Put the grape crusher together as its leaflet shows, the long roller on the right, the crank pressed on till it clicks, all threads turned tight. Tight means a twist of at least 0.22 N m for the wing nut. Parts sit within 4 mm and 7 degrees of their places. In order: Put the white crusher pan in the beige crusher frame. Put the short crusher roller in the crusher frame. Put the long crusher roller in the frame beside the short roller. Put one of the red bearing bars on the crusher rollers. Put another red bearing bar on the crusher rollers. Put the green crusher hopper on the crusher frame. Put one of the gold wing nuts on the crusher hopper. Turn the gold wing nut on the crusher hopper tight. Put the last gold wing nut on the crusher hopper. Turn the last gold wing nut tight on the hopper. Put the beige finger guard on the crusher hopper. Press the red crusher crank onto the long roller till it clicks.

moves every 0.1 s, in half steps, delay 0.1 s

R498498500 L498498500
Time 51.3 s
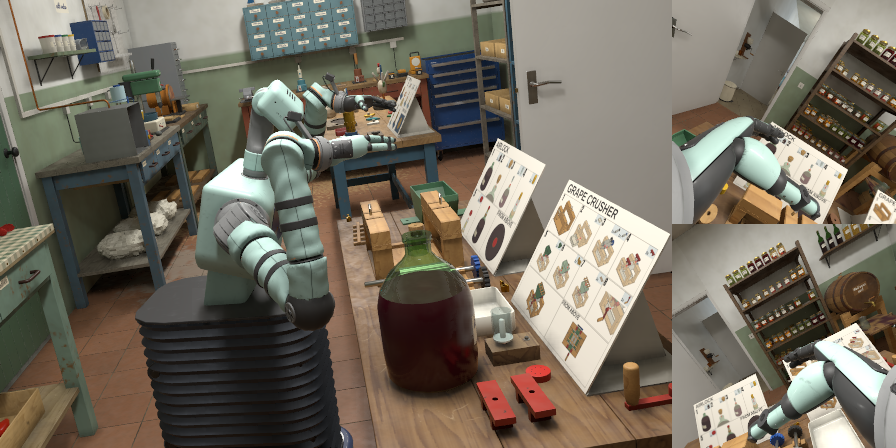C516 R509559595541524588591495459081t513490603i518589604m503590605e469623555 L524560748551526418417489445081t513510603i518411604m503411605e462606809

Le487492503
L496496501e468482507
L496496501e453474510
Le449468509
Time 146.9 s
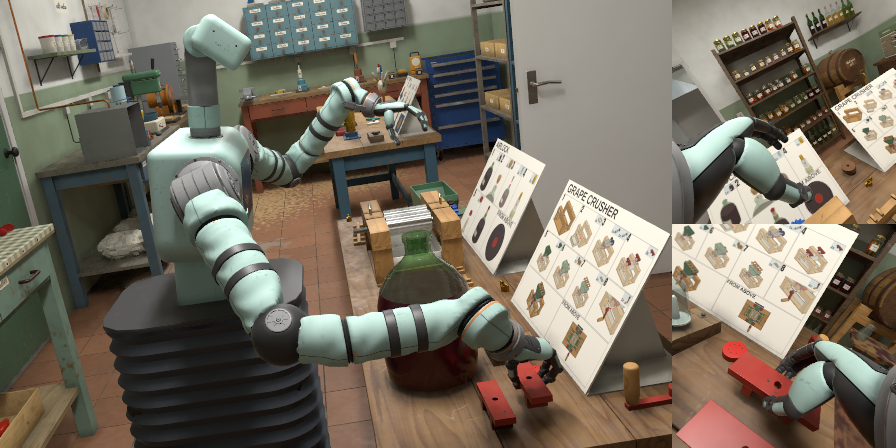C516 R559647506497593536600500508029t513517605i520558605m505558605e464603485 L538571683532586461407537505063t513499604i520423605m505424605e453591726

R498456500
R498474500
hold
R498494502
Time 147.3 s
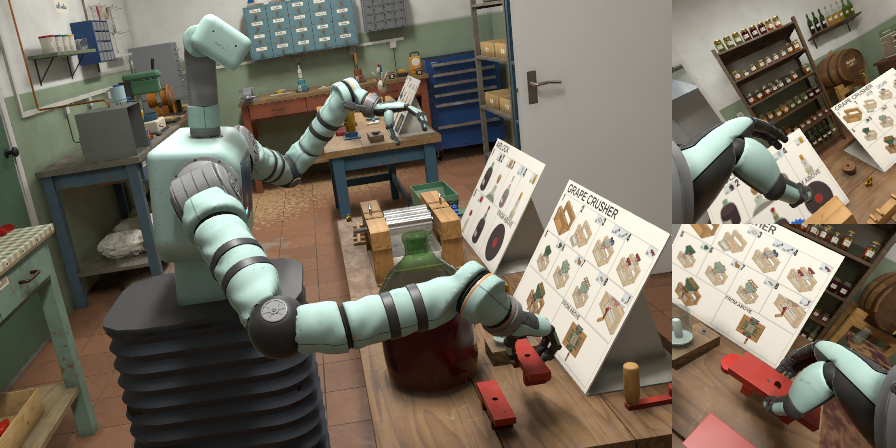C516 R559638506497593536600500508029t513517605i520558605m505558605e464599482 L538571683532586461407537505063t513499604i520423605m505424605e453591726

hold
R498496500
R501490506
R504478519500504500500
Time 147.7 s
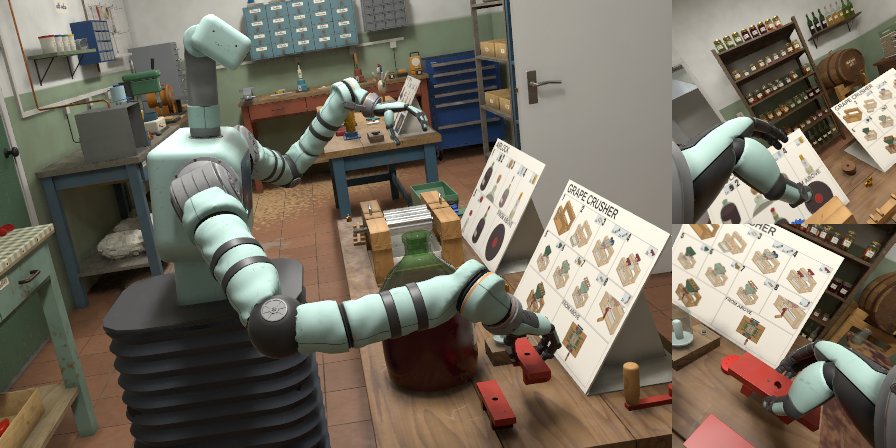C516 R559638506497593536600500508029t513517605i520558605m505558605e464599482 L538571683532586461407537505063t513499604i520423605m505424605e453591726

R506462536500508500500
R510446556500510500500
R511434568500512500500
R514428573500512500500e538486515
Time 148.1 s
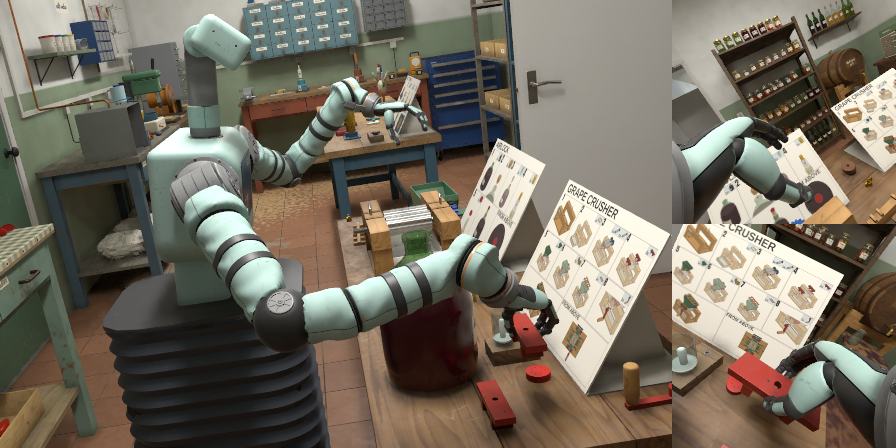C516 R562629516499593536600500501029t513517605i520558605m505558605e467597482 L538571683532586461407537505063t513499604i520423605m505424605e453591726

R515426577500512500500
R515426577500514500500
R515426577500514500500
R515426577500514500500
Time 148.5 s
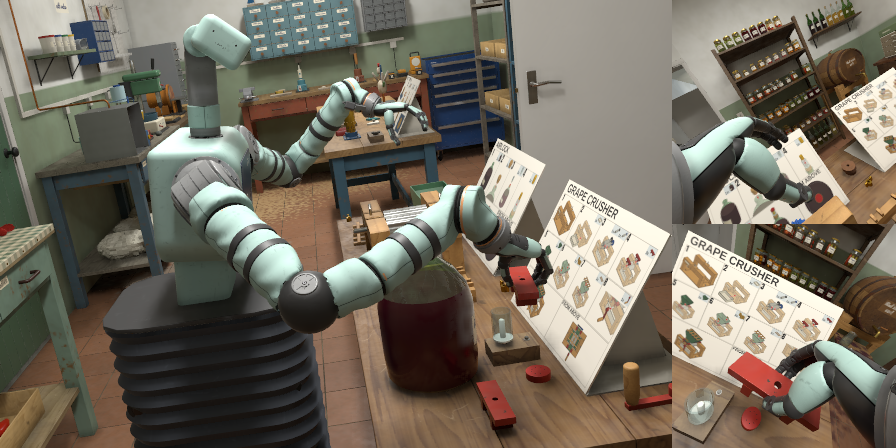C516 R566613533503594535600500491029t513517605i520558605m505558605e476593485 L538571683532586461407537505063t513499604i520423605m505424605e453591726

R515424577500514498500
R514424577500512498500
R514426575500512500500
R516426575500514500500
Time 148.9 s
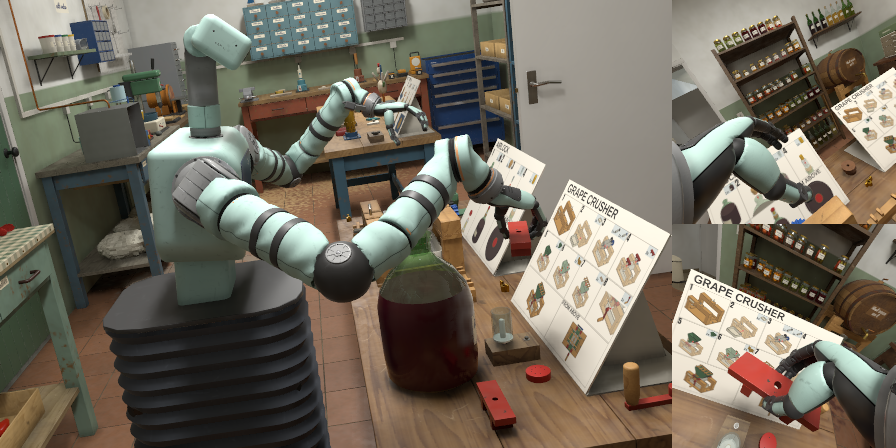C516 R570598550507594534598500480029t513517605i520558605m505558605e489586493 L538571683532586461407537505063t513499604i520423605m505424605e453591726

R515426577500514500500
R514426577500514500500
R512426572500514498500
R513430569500512498500
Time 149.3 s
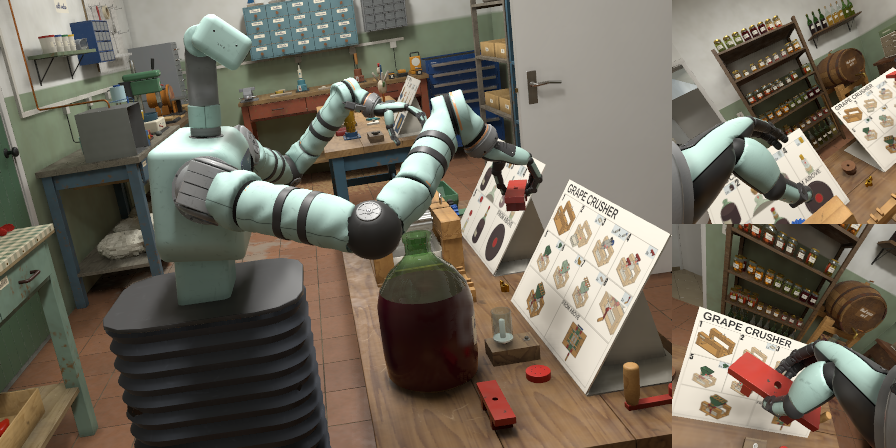C516 R574582568511594533595500469029t513517605i520558605m505558605e502576507 L538571683532586461407537505063t513499604i520423605m505424605e453591726

R510442558500510500500
R505458542500508500500
R503472523
R499486506500502498500e505500515
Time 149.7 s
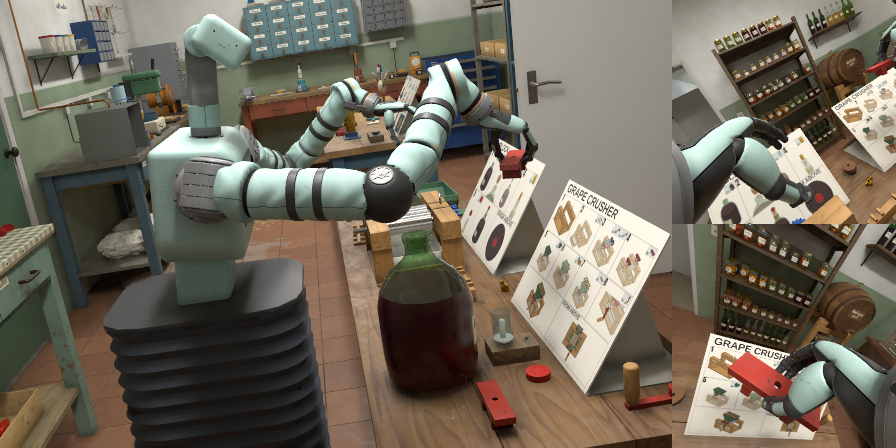C516 R577571579513594532593500463029t513517605i520558605m505558605e510566520 L538571684532586461407537505063t513499604i520423605m505424605e453591726

R497496497
hold
hold
hold
Rt500517496m500491497
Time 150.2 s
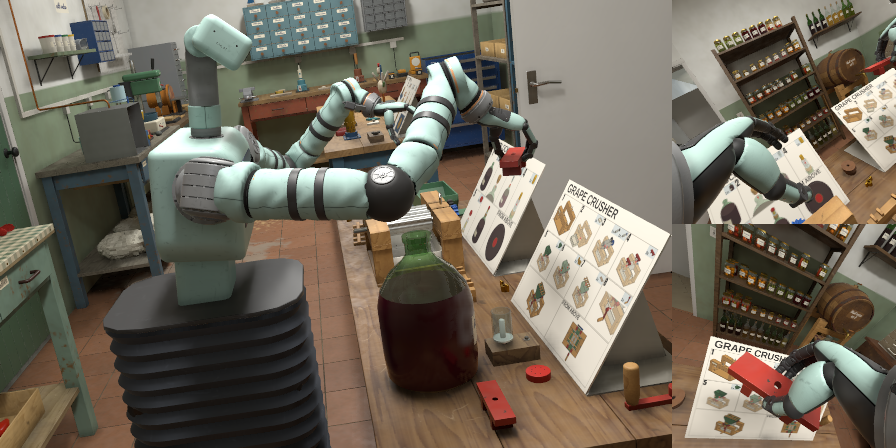C516 R577571580514594532593499462029t513517605i520558605m505558605e510566522 L538571683532586461407537505063t513499604i520423605m505424605e453591726

R497496495
hold
hold
hold
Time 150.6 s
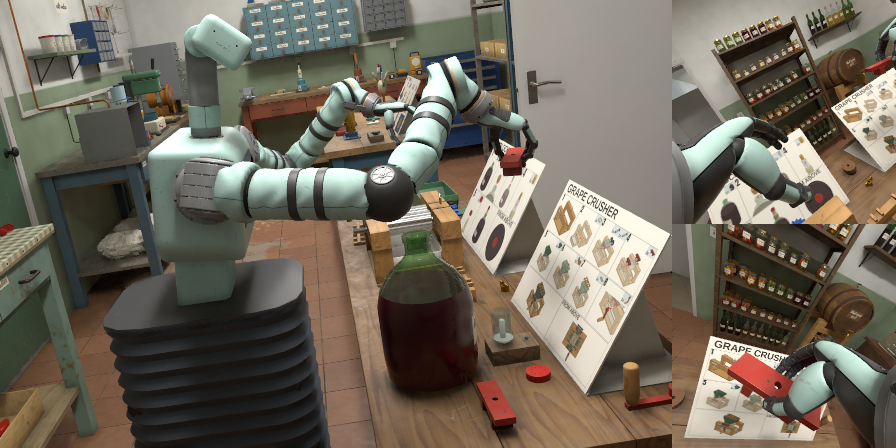C516 R577571580514594532593499462029t512517604i520558605m505558605e510566521 L538571683532586461407537505063t513499604i520423605m505424605e453591726

B500503503
B500512512
B500524525
B500536537
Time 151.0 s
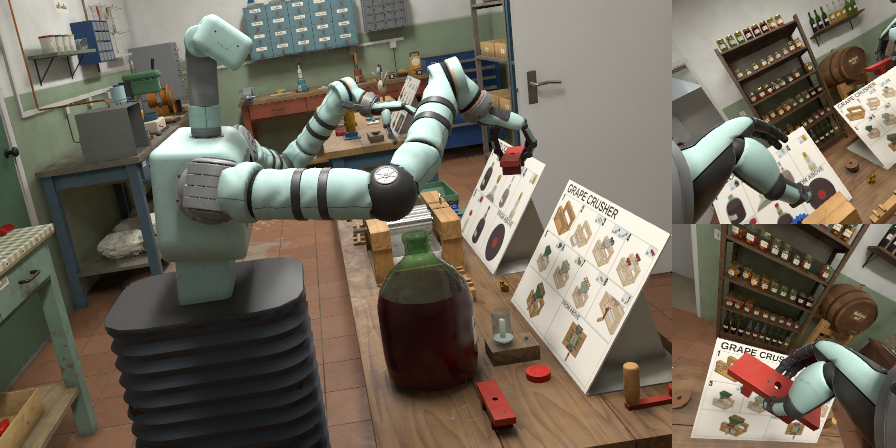C516 R578571585513594533594500465029t512517604i520558605m505558605e511566525 L536570688533587463407537503063t513499604i520423605m505424605e450591729

B499547547
B498555555
B498559561
B498561563
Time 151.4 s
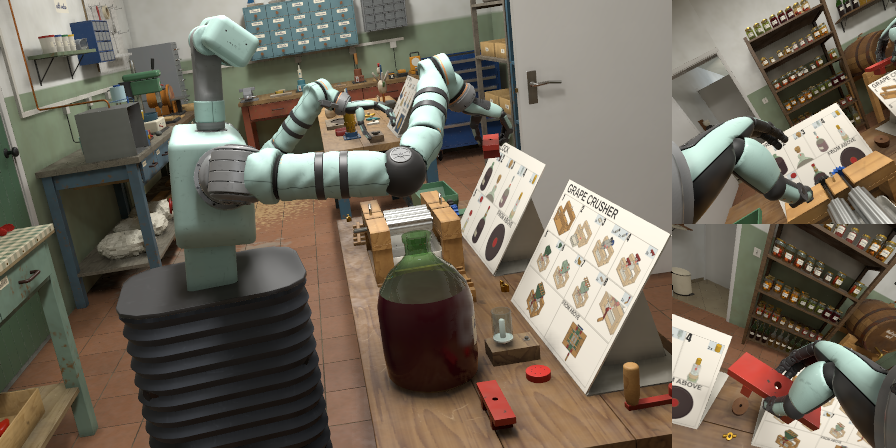C516 R576571634507594534598500480029t512517604i520558605m505558605e519566559 L519571729539586468408537488063t513499604i520423605m505424605e430591751

B498561562
Rt502517496 B498556557
B498550551
B499541542
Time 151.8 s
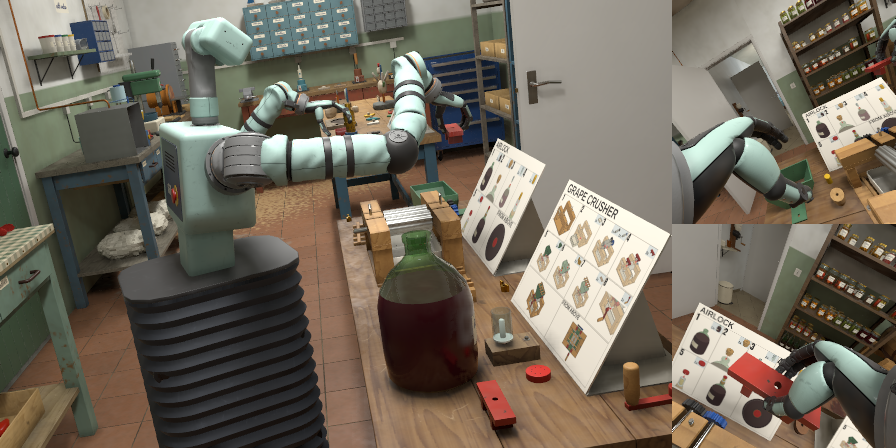C516 R564571689501594534600499498029t512517604i520558605m505558605e522566604 L490571772544586475412537471063t513499604i520423605m505424605e399591777

B500530530
B500517518
hold
hold
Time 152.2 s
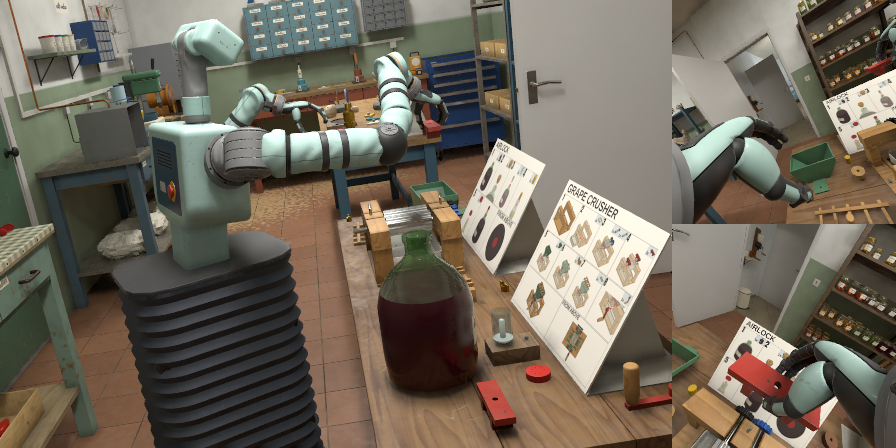C516 R555571711499594534600499506029t513517604i520558605m505558605e520566628 L475571788546586479414537464063t513499604i520423605m505424605e381590788

hold
hold
hold
hold
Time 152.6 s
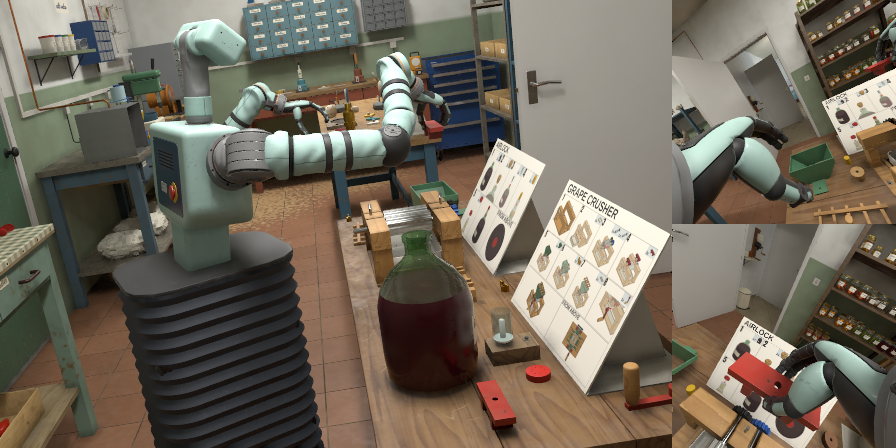C516 R556571710498594535600500506029t513517604i520558605m505558605e520566628 L476571787546586479414537465063t513499604i520423605m505424605e380591788

hold
hold
R500512492
R499532496
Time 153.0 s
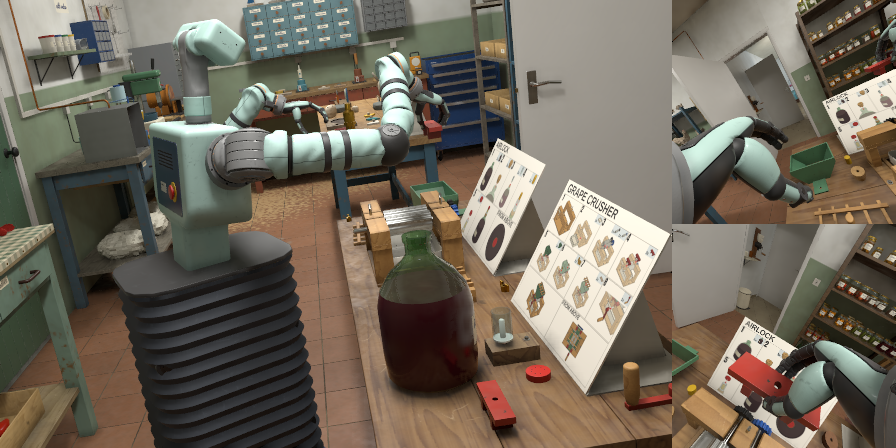C516 R556571710499594535600499506029t513517604i520558605m505558605e520566628 L476571787546586479414537464063t513499604i520423605m505424605e380591788

R498556498
R499578496500502500500
R499590494
R500596492
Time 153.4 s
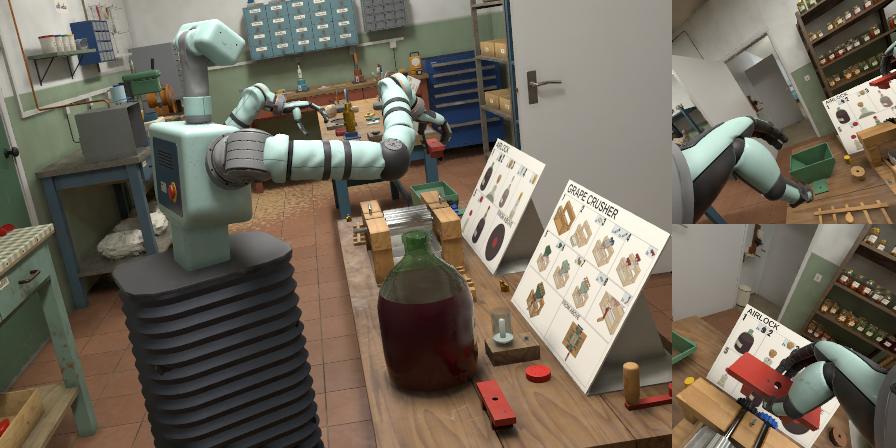C516 R556586710499594534600499505029t513517604i520558605m505558605e519574626 L476571787546586479414537464063t513499604i520423605m505424605e380591788

R500594492498500502500m500490496
R497584493
R497562495500502500500
R499538496
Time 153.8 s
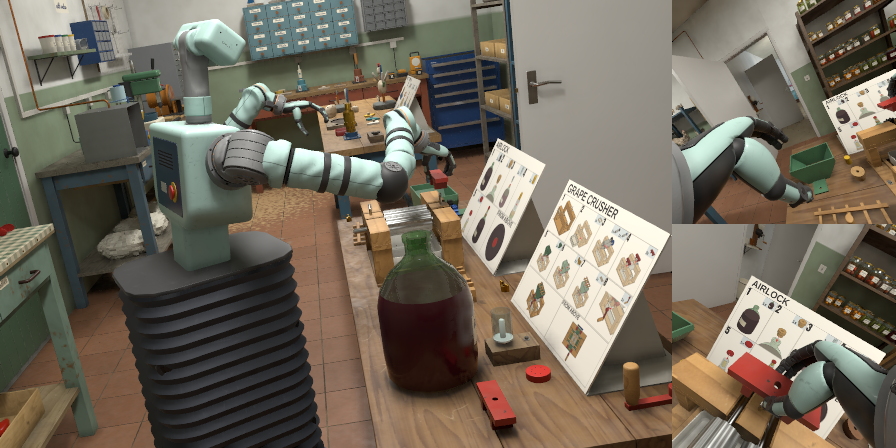C516 R556607709498594533600500505029t513517604i520558605m505558605e517585623 L476571787546586479414537464063t513499604i520423605m505424605e380591788

R499518496
hold
hold
R498496498
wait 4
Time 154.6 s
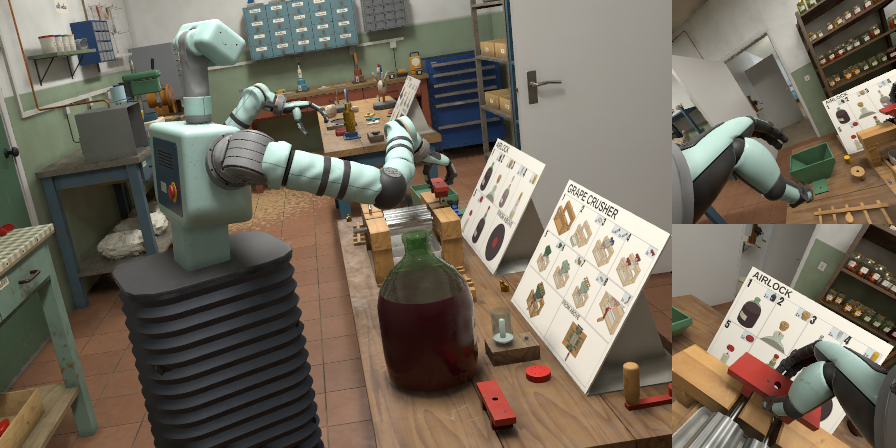C516 R556611709499594534600500504029t513517604i520558605m505558605e515588622 L476571787546586479414537464063t513499604i520423605m505424605e380591788

hold
R498494498
hold
R498496498
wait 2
R499508496502500500500
R501520496504498501500
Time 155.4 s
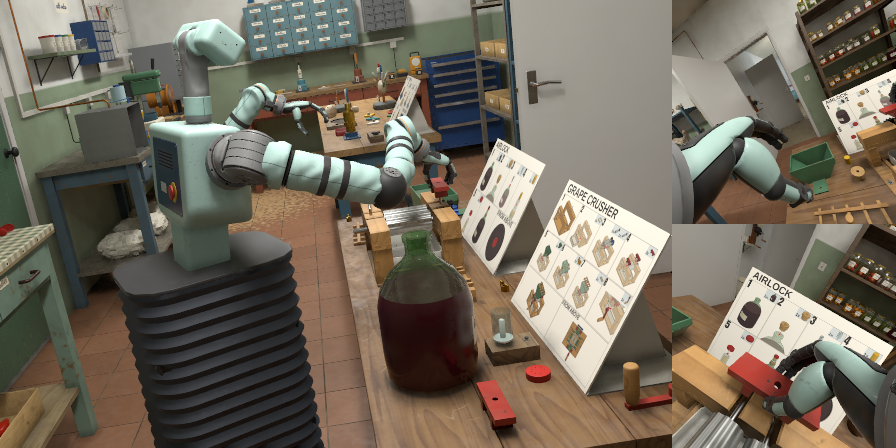C516 R556611709499594534600500504029t513517604i520558605m505558605e515588622 L476571787546586479414537464063t513499604i520423605m505424605e380591788

R501530496
R499536496
R498532498502500498500
R498526498
